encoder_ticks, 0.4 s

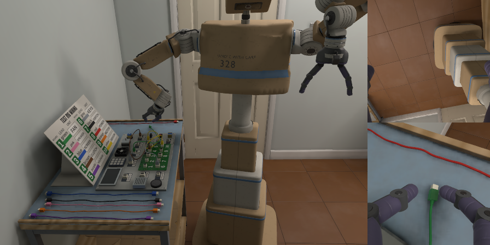R joints 63 54 -144 123 -75 -41 51, -8 -522 53, -36 -53 -76, -61 76 -24, 24, tips 0 -21 146, 0 20 147. L joints 143 35 -122 104 -84 40 -122, 360 303 416, 0 0 -100, 0 -100 0, 126, tips 0 75 146, 0 -74 147. Torso joints 659. Base. Camera 1364 98 772, -86 -26 -45, -27 96 -5
2760,2660,405,3445,1192,1579,2629,24,0,-21,146,0,20,147,3675,2451,661,3228,1096,2508,665,126,0,75,146,0,-74,147,659,0,0,2048

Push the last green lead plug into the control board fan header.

2757,2732,491,3372,1212,1687,2540,3,0,-13,144,0,8,143,3674,2451,661,3229,1097,2507,666,126,0,75,146,0,-74,147,660,0,0,2048
